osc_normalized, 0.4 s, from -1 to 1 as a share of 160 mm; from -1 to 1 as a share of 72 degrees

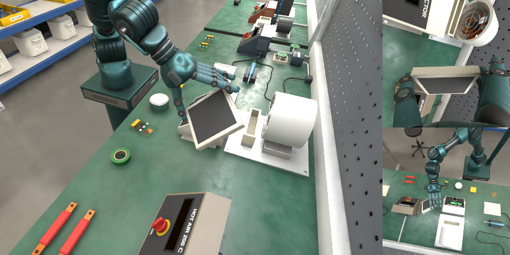R 576 -342 237, 65 10 -75, 69 34 64, 126, tips 0 -74 145, 35 88 141, 12 71 147, -12 70 148, -35 87 141. Camera 684 -783 593, -21 67 -71, 94 34 4

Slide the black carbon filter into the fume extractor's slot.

[0.201, 0.251, 0.179, 0.298, -0.052, -0.326, -0.77, 0.000, 0.000, 0.000, 0.000, 0.000, 0.000, 0.000, 0.000, 0.000, 0.000, 0.000, 0.000, 0.000, 0.000, 0.000]
